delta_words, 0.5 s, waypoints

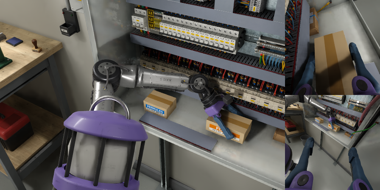R 257 685 283, -5 24 97, 100 3 4, 100. L 276 833 790, 63 67 -39, -55 3 -83, 91. Camera 889, -5 64 77, 100 7 0

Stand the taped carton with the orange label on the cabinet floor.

R right 0 L left 53 down 5 away 32 tipaway 1 close 2
